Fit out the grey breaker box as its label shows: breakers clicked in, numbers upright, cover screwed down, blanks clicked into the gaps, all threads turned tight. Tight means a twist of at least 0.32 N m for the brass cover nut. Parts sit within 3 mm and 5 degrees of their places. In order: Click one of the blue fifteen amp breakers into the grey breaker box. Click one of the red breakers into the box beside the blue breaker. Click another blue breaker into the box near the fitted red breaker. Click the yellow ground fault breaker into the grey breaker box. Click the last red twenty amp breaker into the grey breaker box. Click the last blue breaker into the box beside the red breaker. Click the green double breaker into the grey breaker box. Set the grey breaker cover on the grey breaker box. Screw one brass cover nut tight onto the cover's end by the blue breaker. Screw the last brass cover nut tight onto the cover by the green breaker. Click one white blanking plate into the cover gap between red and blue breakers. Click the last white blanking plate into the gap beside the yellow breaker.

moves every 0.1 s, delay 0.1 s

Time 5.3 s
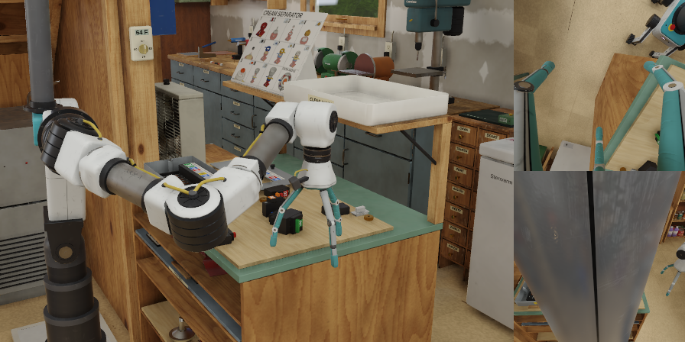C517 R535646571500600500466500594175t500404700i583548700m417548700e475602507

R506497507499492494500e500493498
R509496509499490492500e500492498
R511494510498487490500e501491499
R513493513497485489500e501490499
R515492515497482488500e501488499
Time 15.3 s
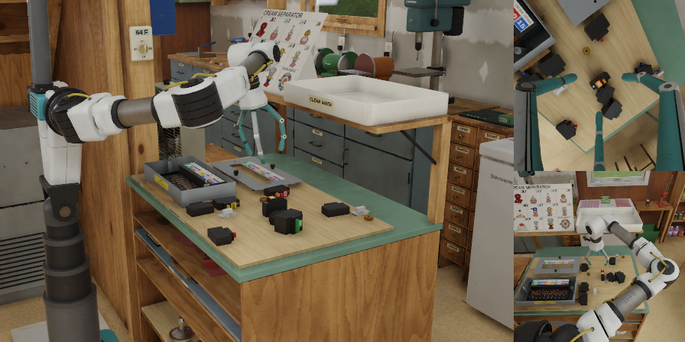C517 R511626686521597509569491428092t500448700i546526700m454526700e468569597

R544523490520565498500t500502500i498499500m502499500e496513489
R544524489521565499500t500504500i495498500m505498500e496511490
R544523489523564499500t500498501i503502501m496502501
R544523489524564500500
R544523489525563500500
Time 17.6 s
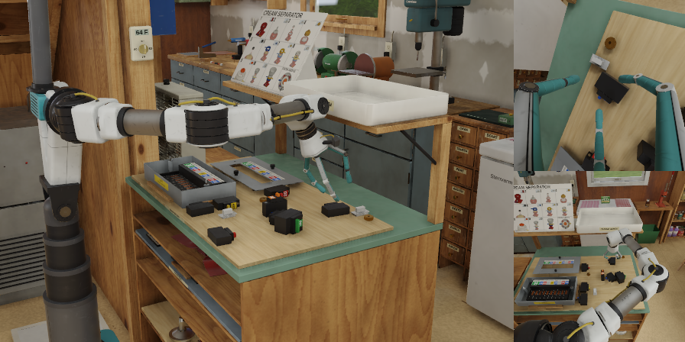C517 R560651684544588518418547466082t500452700i541524700m459523700e472581602

hold
hold
R501511502
R503523504
R504532504
R504532504i499500500m501500500
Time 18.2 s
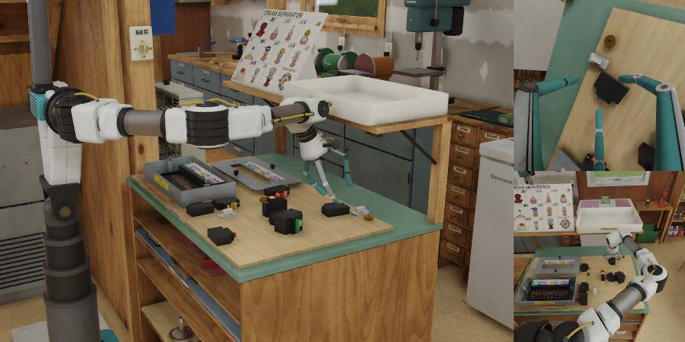C517 R561657685543588518418547466082t500452700i541524700m459523700e473583604

R503526503t500505499i494496499m507497499
R501518502t500502500i498499500m502499500
R499510501500501500500t500506500i495497500m505497500
R498504500t500510500i495497500m508495500
R497501499t500506500i499500500m504498500
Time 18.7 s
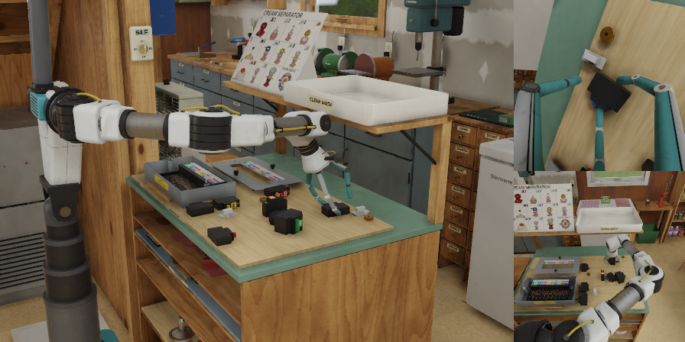C517 R562664686543588518418547467070t500458700i536521700m464521700e473586605

R496500500500500500500t500504499i493496499m506497499
Rt500506498i486492497m511494497
R497500500t500511498i481489496m517491496
R497499500t500509498
hold
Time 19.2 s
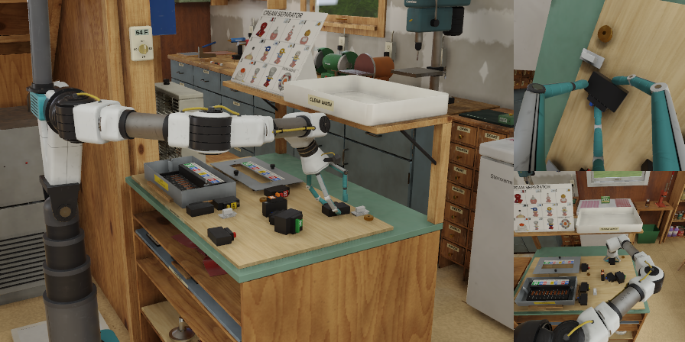C517 R562665685543588518418547467051t500473697i532513699m468514699e473586605

Rt500501500
Rt500493503i496505501m504504501
Ri495505501m505504501
Ri494505501m506504501
Ri493503500m508502500
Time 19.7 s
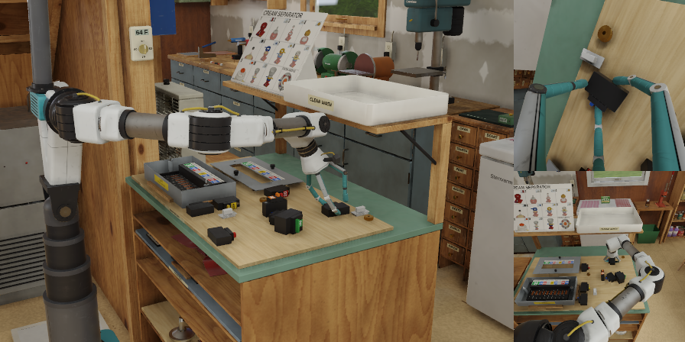C517 R561665685543588518418547467058t500468699i533517700m467517700e473586605

Ri492502499
Ri491501499m509500499
Ri491500498m510500499
R498498500i490499498m511500498
R498489500m512499498
R498476500i489498498m512499498
R498458500i488498498m513499498
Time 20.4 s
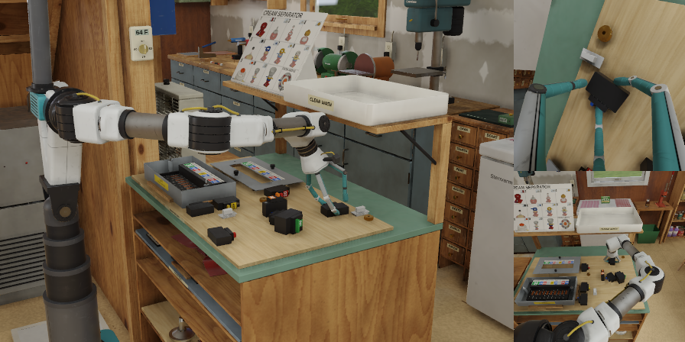C517 R561664685543588518418547467058t500468699i532519700m468518700e473585604

R494444499i487497498m513498498
R482441494i486497497m514497497
R468447488i486496497m515497497e485482473
R452463481i485496497e478487462
R441478476i484496497m516496497
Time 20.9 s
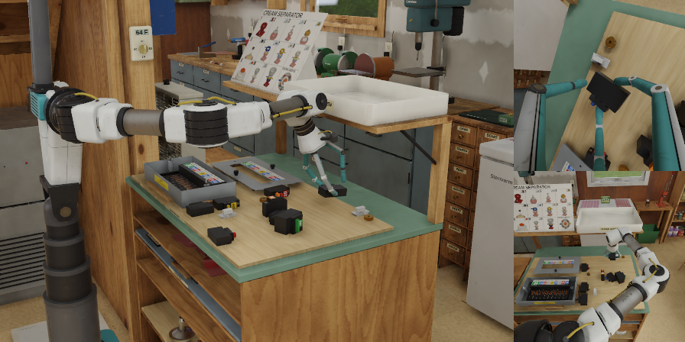C517 R558647684543588518418547467058t500468699i532518700m468518700e471580600

R434490473i483496497
R431496472m517496496
R431497472i482495496m518496496
R430498472i481495496m518495496
R430499472i480495496m519495496
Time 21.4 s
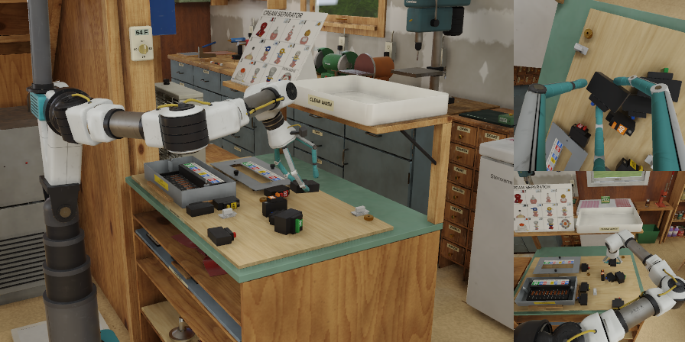C517 R535642673544588518418548467058t500468699i532518700m469518700e460579582

R430499472
R431499472i479495496m520496496
R432503473i478495495m521495495
R440516476
R450530481i477495495m522495495
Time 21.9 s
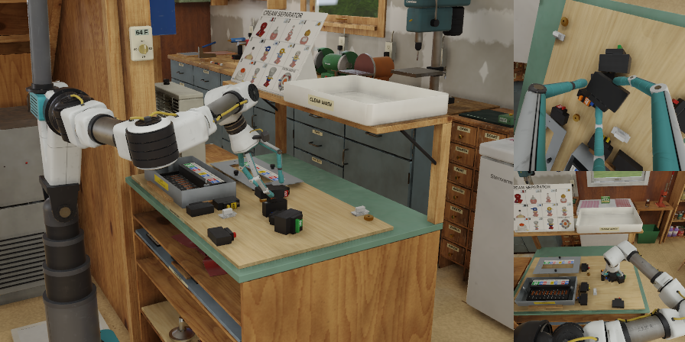C517 R509642662544588518418548467057t500468699i532517700m468517700e444583567

R467543488
R481549494i476495495m523496495
R492544498i475495495m524496495
R496536500
R498526500i474494494m525496494
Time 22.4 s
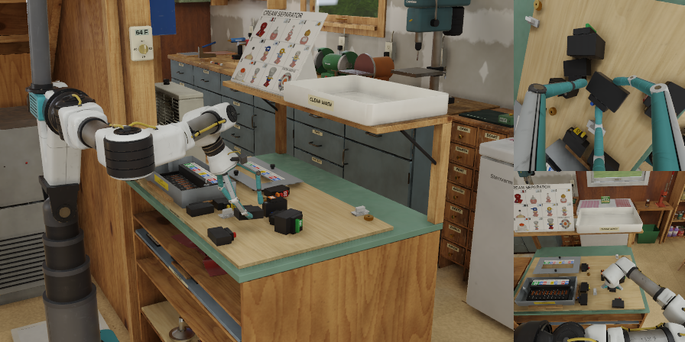C517 R497657656544588518418547467057t500468699i532517700m468517700e435587560

R498519500
Ri473494494m526495494
R498505501i472494494m527495494
hold
Ri471494493m528495493
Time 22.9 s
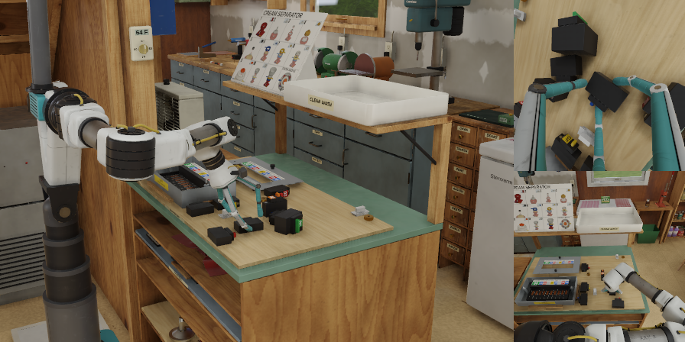C517 R496665656543588518418547467056t500468699i531517700m468516700e435587561

hold
Ri470494493m529496493
Rt500496500i473496494m526498494
Rt500490500i478500495m521501495
Rt500488500i482503496m517504496
Ri484504496m515505496
Ri486504496m514504497
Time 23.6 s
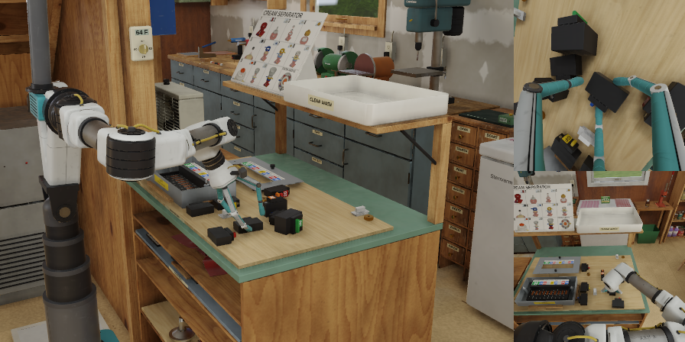C517 R496665656543588518418547467066t500456699i531519699m468519699e435587561

Ri487503497m513503497
Ri489502497m512503498
Ri490502498m510502498
Ri492501499m509502499
Ri493501500m507502500
